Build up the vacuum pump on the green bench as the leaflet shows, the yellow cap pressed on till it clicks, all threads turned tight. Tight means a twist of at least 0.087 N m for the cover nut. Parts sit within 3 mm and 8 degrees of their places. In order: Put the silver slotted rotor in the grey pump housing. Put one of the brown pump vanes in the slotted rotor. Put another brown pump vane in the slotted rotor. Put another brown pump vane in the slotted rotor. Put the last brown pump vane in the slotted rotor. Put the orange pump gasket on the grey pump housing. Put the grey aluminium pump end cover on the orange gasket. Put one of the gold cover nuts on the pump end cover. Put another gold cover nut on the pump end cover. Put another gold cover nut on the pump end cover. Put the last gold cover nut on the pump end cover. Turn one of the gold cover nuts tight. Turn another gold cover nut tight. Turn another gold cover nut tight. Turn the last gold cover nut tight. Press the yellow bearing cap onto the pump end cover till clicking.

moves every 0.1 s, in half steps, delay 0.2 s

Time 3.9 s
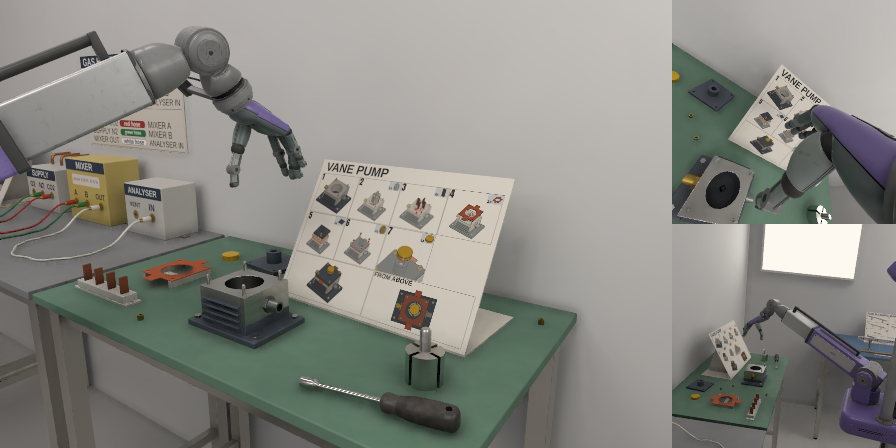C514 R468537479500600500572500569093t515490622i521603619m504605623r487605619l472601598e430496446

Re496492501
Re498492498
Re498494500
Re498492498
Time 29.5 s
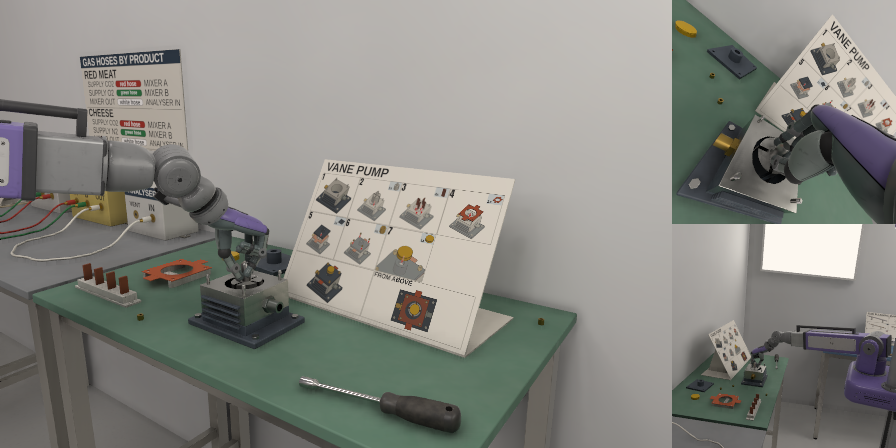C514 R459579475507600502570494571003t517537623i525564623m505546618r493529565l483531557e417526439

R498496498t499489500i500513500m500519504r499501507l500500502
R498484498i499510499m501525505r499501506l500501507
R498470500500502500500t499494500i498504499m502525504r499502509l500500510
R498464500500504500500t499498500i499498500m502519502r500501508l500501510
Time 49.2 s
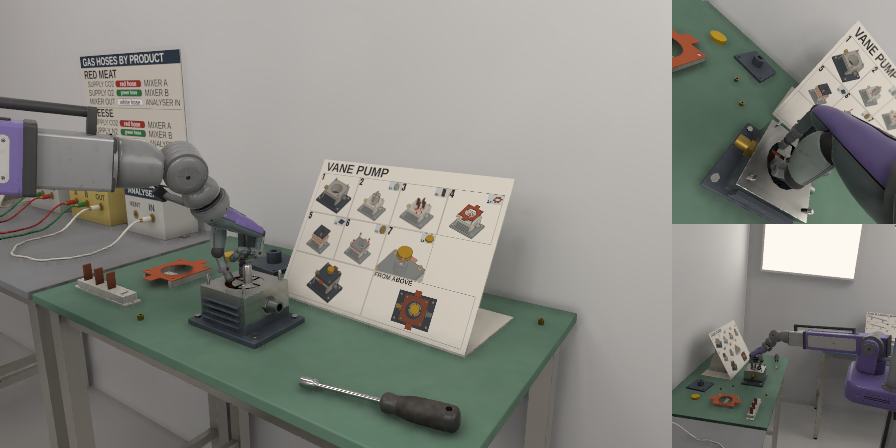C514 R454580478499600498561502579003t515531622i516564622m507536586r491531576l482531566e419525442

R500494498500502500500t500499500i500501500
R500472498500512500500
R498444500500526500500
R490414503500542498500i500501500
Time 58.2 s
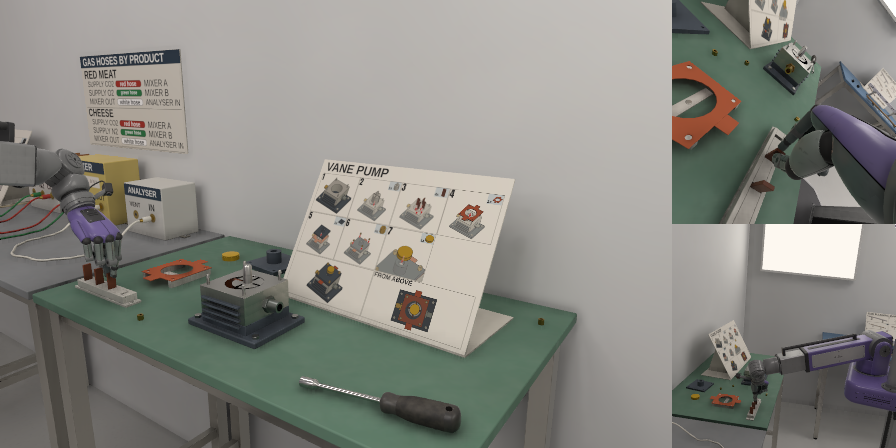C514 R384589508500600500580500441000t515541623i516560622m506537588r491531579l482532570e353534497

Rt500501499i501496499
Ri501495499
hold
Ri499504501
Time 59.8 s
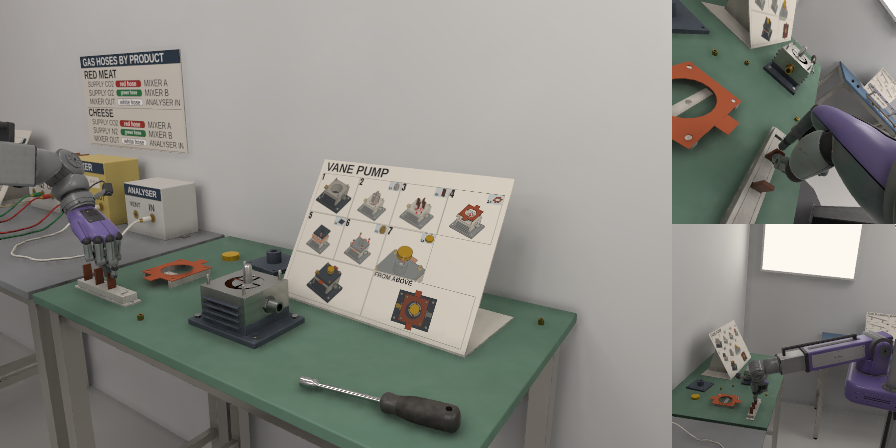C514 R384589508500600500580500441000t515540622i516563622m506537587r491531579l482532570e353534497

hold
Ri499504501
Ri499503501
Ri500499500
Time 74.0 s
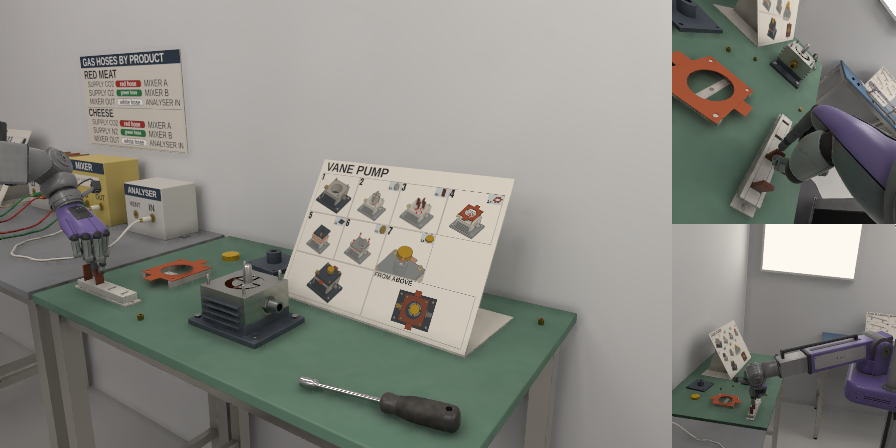C514 R375589514500600500581500441000t515538622i516562622m507536587r491532579l482532570e345534503

Rt500505499i501496499
Ri501495500
Ri500498500
Ri500502501
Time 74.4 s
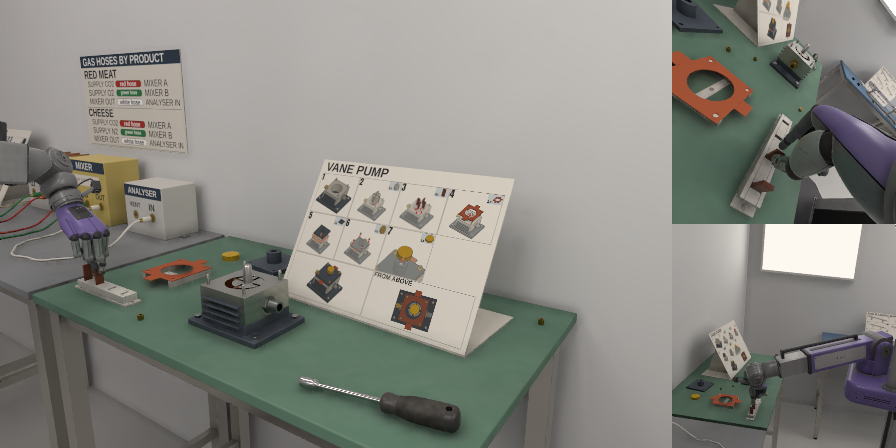C514 R375589514500600500581500441000t515539623i516562622m507537587r491532579l482532570e345534503

Ri499500500
Ri501496499
hold
Rt500502499
Ri499504501
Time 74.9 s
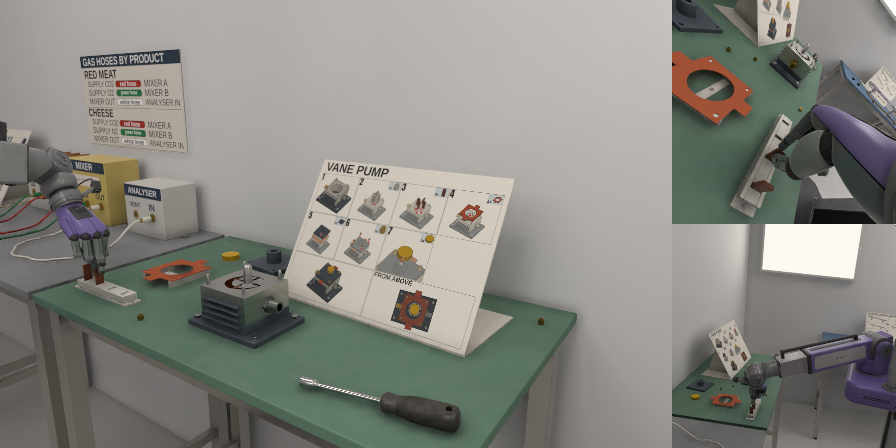C514 R375589514500600500581500441000t515540623i516561622m507537587r491532579l482532570e345534503

Rt500505498i499507501
Rt500510496i499501500m500498496r500499496l501500498
Rt500512495i500496499l502499496
Rt499501500i499504501m500499500r500499500l500500501
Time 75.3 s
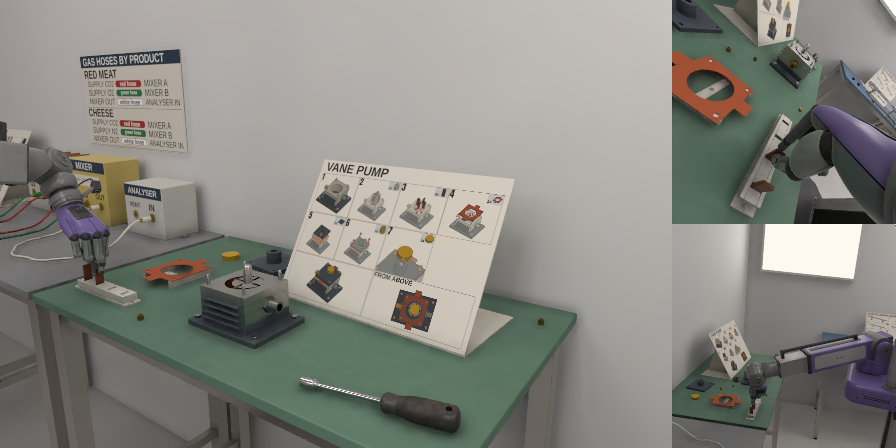C514 R375589514500600500581500441000t516539623i516560622m507537587r491532579l482532570e345534503

Rt499498500i499507501
Rt499502499i500502500m500499500r500500501l500501503
Rt500510496i501493499m500498496r500499496l501500497
Rl502499496
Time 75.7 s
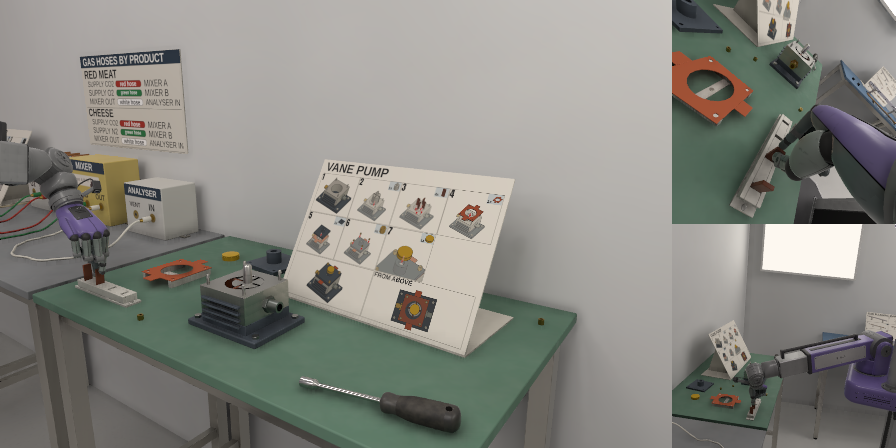C514 R375589514500600500581500441000t516541622i515565623m506537587r491531578l482532569e345534503

Rm500498496r500499496
Rt500509497i501495499m500498496r500499496l502500496
Rt500510498m500498496r500499496l501499496
Rt500510497i501495499m500498496r500499496
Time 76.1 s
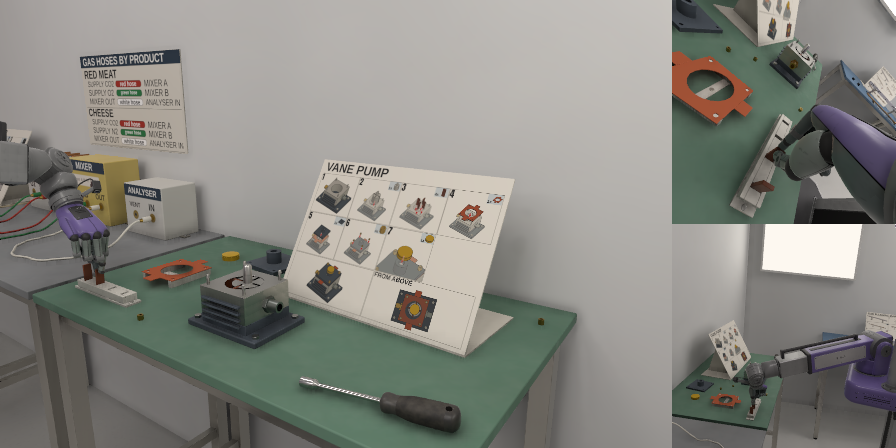C514 R375589514500600500581500441000t516544621i516561622m506537585r491530575l483531566e345534503

Ri501494499m500498496r500499496l500499496
Rt500510496r500499496
Ri501493498m501498496r500499496
Rm501498496r500499496l501501498
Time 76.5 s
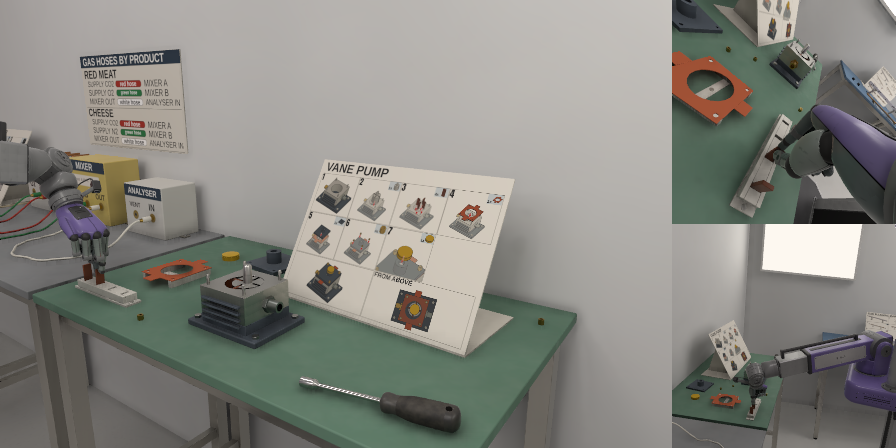C514 R374589514500600500581500441000t517545621i516561622m506537583r492529571l483530561e345534503

hold
hold
Rm500499496r500500497l500500499
R502500498
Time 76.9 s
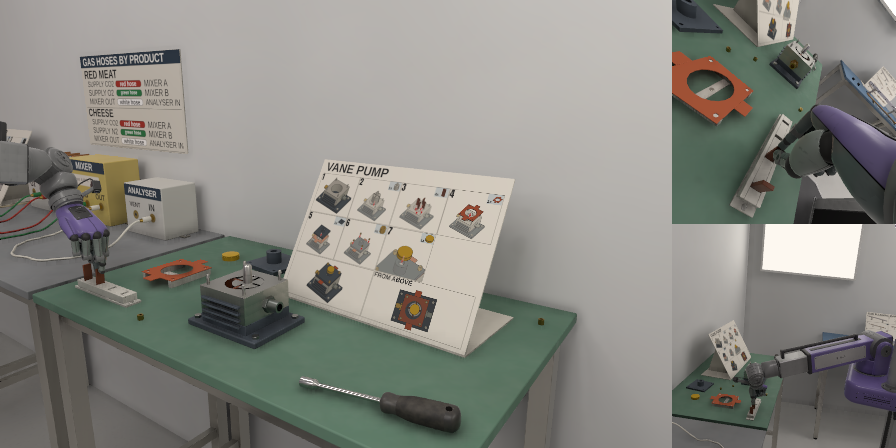C514 R374589514500600500581500441000t517545621i516561622m506536582r492528566l483531557e345534503

hold
Rm501499496r500501498
R502498498
hold
Rm500499496r500501498
R502490498
R502478498
R502462498m500499496
R500452498498500498500
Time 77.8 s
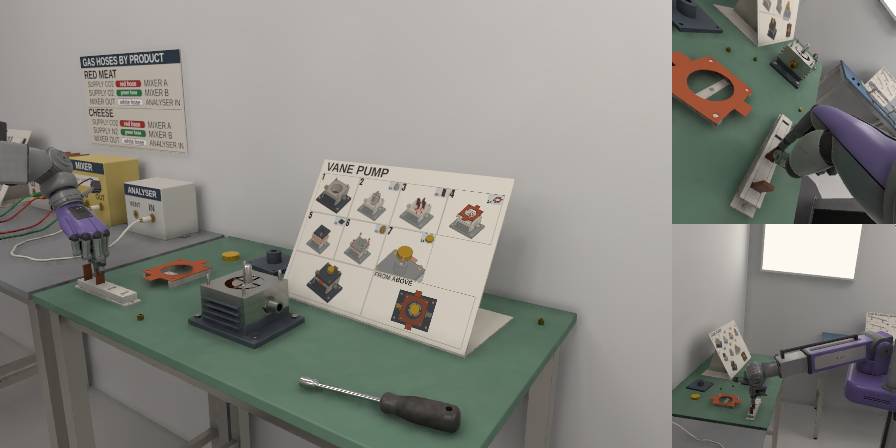C514 R375589514500600500581501441000t516545621i516561622m506536578r492529564l483531556e345534503

R500452498
R500456498t500509497m500499497
R502474498
hold
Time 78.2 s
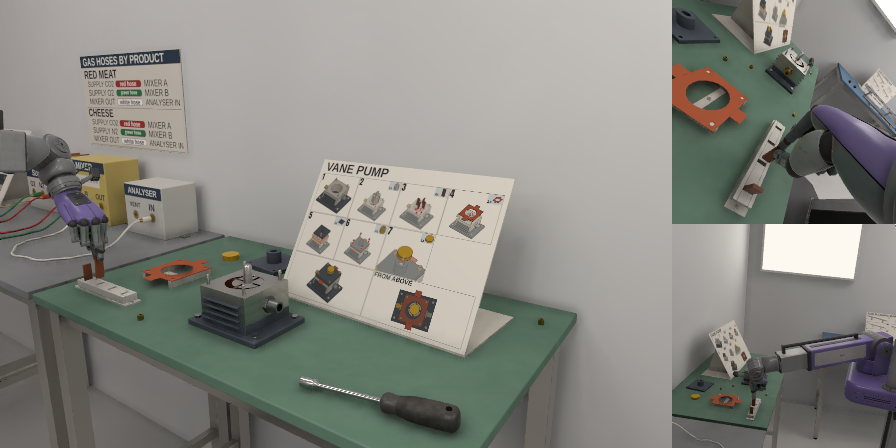C514 R375581514500600500581499441000t516546621i516562622m506536575r492529564l483531556e345527503

hold
Rm501498498
R500498498
hold
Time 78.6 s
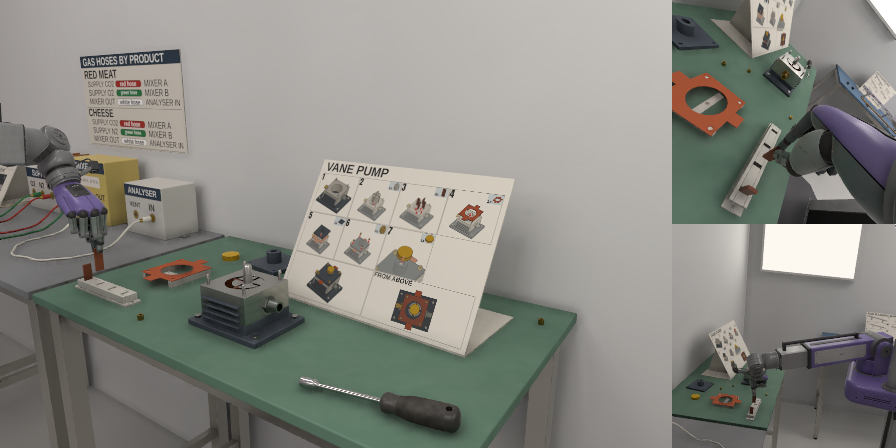C514 R375578514500600499581499441000t516546622i516562622m506535574r492529564l483531556e345525503

hold
R500498498
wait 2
R504470497502512500500
R511442494502524500500
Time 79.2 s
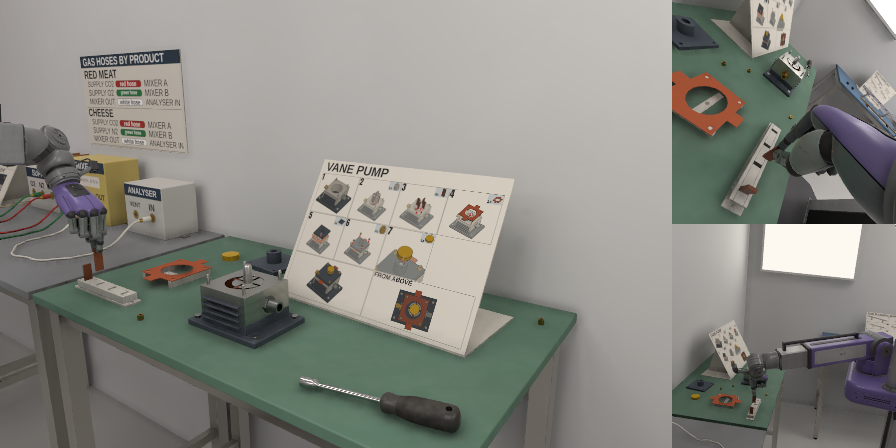C514 R375578514500600499581499441000t516546622i516562622m507535574r492529564l483531556e345525503

R534420485500530500500
R559418475498528500500
R586434465
R601456459
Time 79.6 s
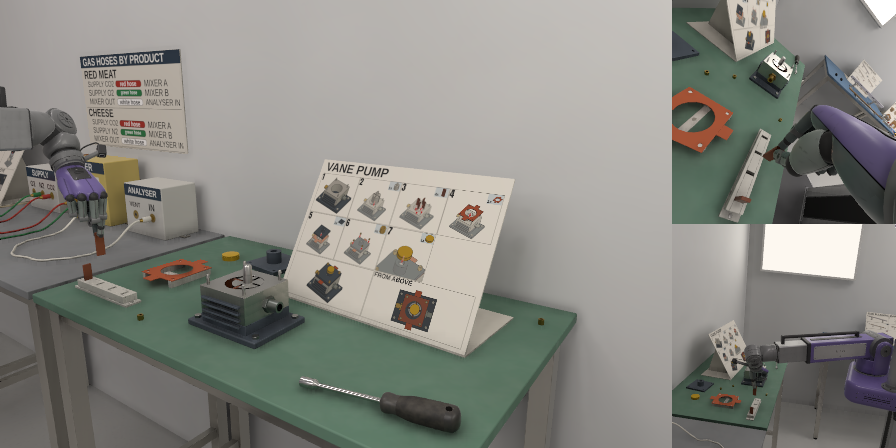C514 R378567513501600500571499430000t516546622i516562622m507535574r492529564l483531556e348517505

R609472456500496500500
R613478455500494498500
R613480455500492498500
R613482455498492498500
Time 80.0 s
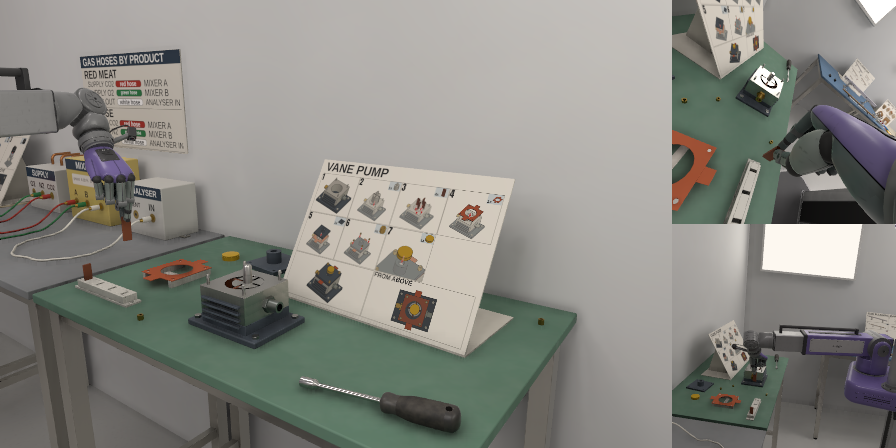C514 R397559505500600500569500427000t516546622i516562622m507535574r492529564l483531556e364509500

R613480455498490498500
R615480455500490498500t500510496m500499497
R615480455500490498500
R614480453499490496500
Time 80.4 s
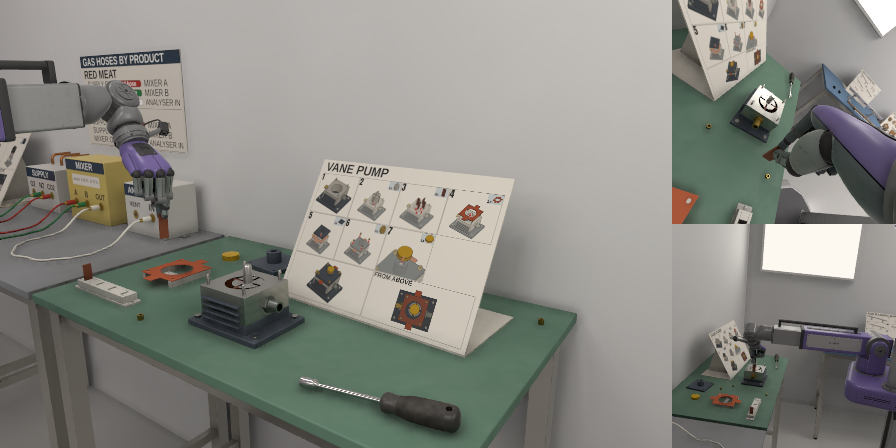C514 R418556497500600498573499431000t516546622i516562622m507535574r492529564l483531556e381506493

R612482453499490496500
R611482456500492498500
R611490456500492498500
R603502459500492498500
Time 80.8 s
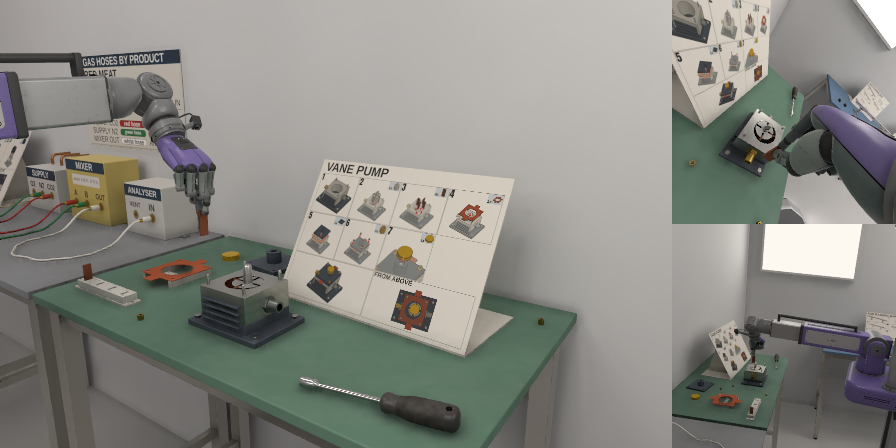C514 R440552489500600498577499436000t516546622i516562622m506535573r492529564l483531556e398504485

R584528466500492498500
R561548475
R534564487
R517566491500498498500
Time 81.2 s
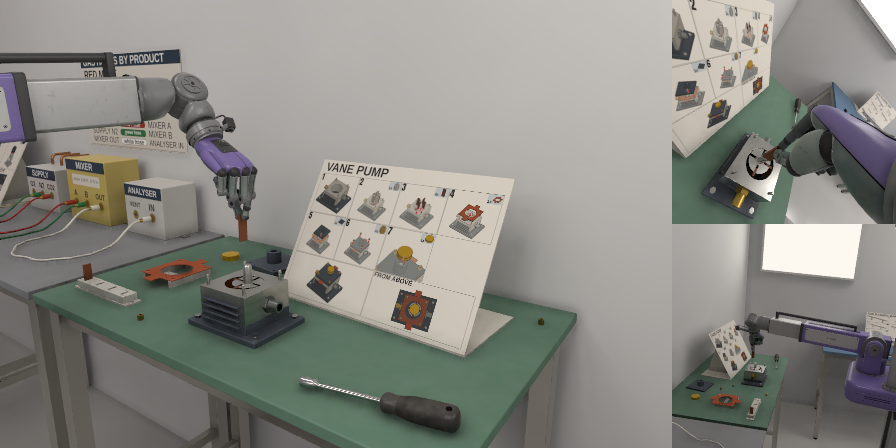C514 R458554482500600498579499439000t516546622i516562622m506535573r492529564l483531556e414504479

R504562497
R500552498
R500534498
hold
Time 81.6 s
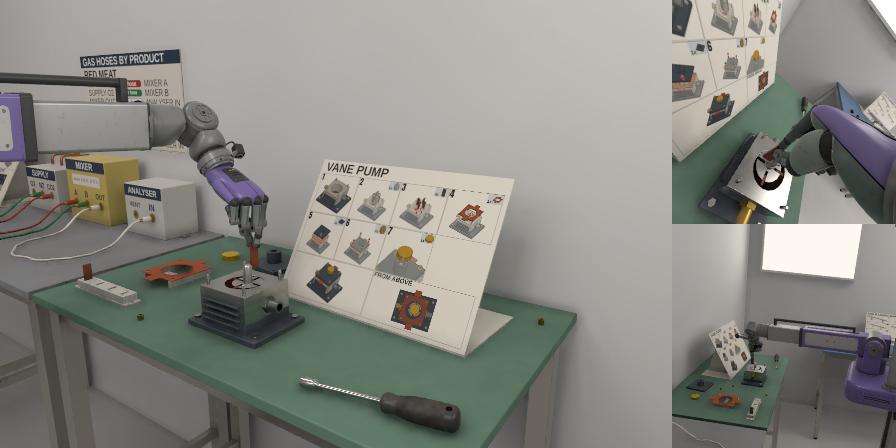C514 R461567480501600498580498440000t516546622i516562622m506535573r492529564l483531556e418515478

hold
R500498498
hold
R500500498500500498500
hold
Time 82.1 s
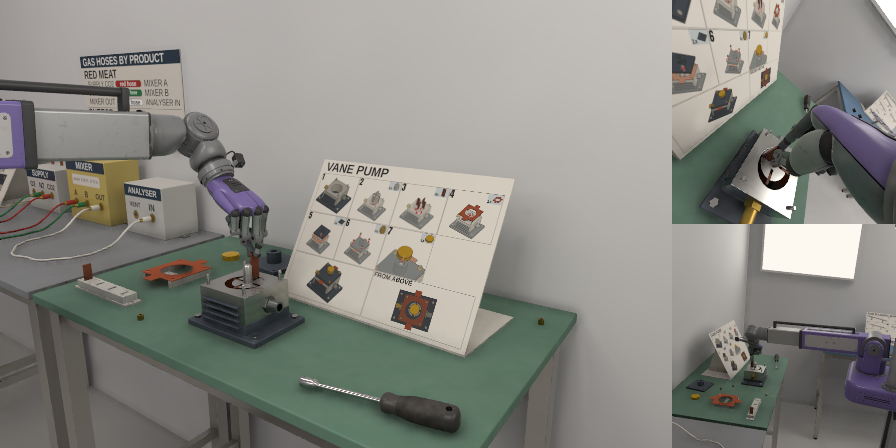C514 R461570480501600498580498440000t516546622i516562622m506535573r492529564l483531556e418519477

R500502498
R501506496500500498500
R503508495
R501508496
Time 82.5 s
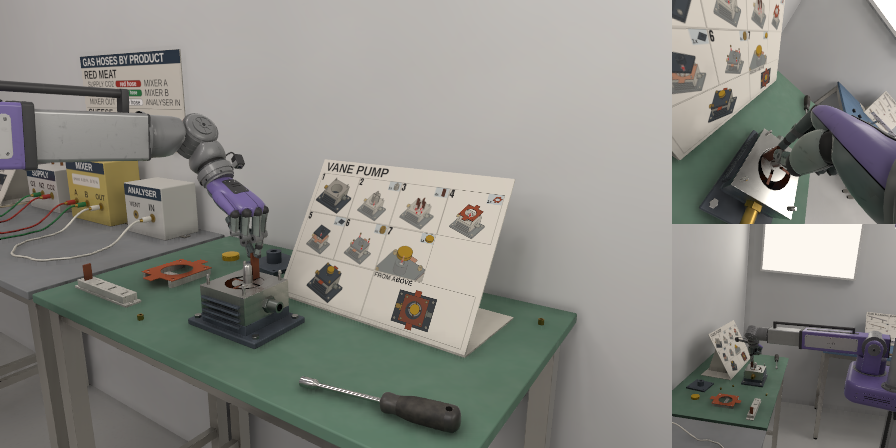C514 R461571480502600497580497440000t516546622i516562622m506535573r492529564l483531556e418519478

R500506498
hold
hold
hold
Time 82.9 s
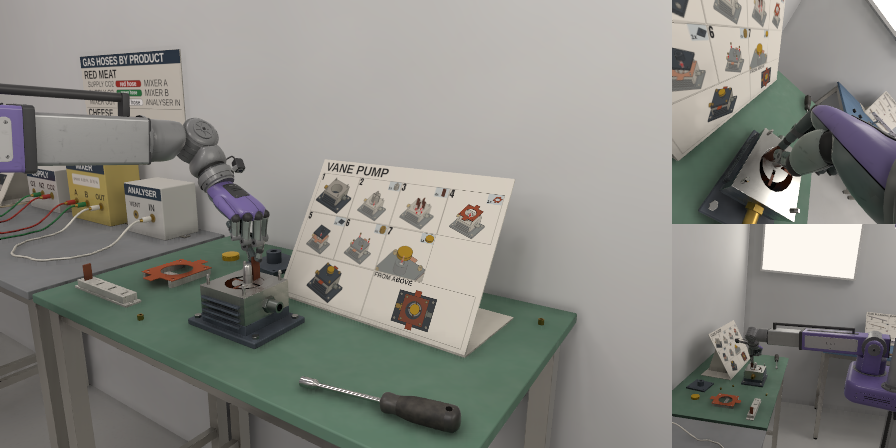C514 R462572480503600497580496440000t516546622i516562622m506535573r492529564l483531556e418521477

R500514498
R500528498
R500538498
R498536500
R498524498
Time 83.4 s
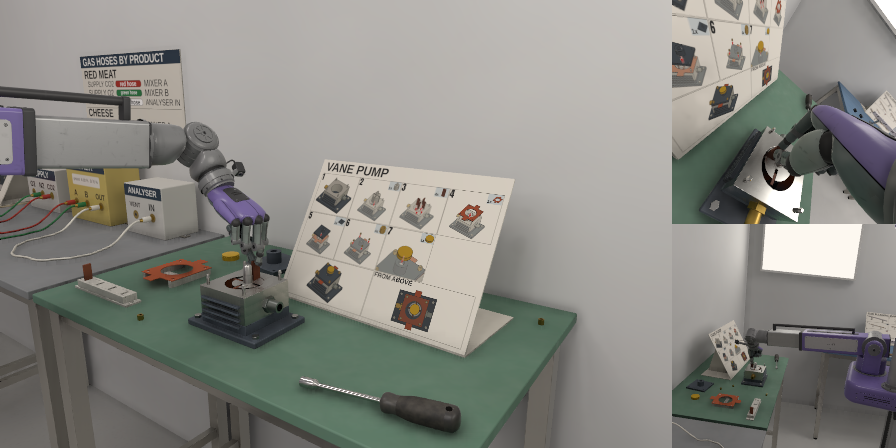C514 R461575480503600497580496440000t516546622i516562622m506535573r492529564l483531556e418523478

hold
Rt501510496i500493499
hold
hold
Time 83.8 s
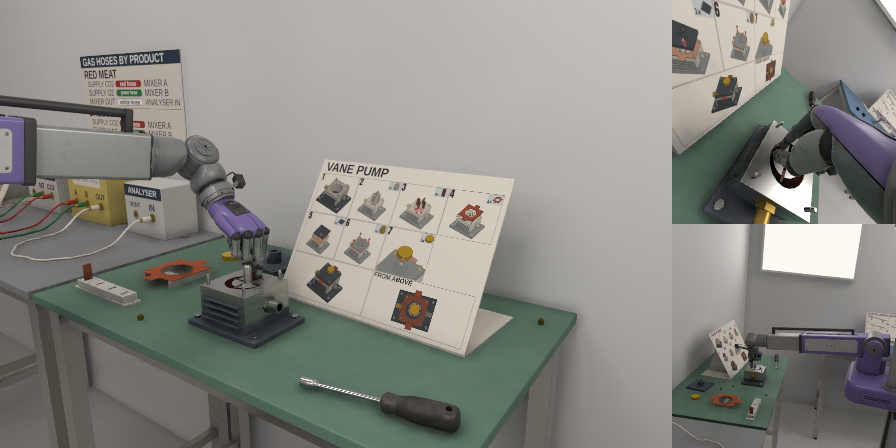C514 R461580480503600497580496440000t516547622i516562622m506535573r492529564l483531556e418527478

Rt501504498i501495499m500499499r500500499
Rt500499500i501500500m501500500r500500501
Ri500501500m501500500r499500500
Rt500499500i500501500m500500499r500500499
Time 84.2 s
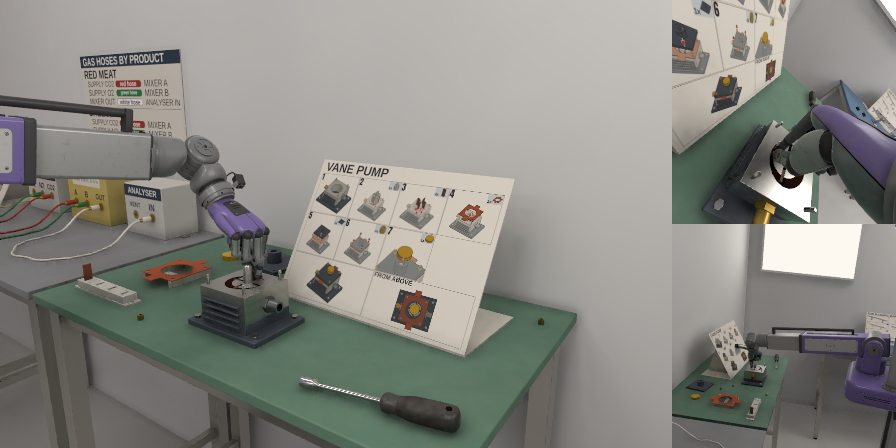C514 R461580480503600497580496440000t516547622i516562622m506535573r492529564l483531556e418527478

Ri500501500m499500500r500500499
Rt500498500i500501500
Rt500497500i500503500
hold
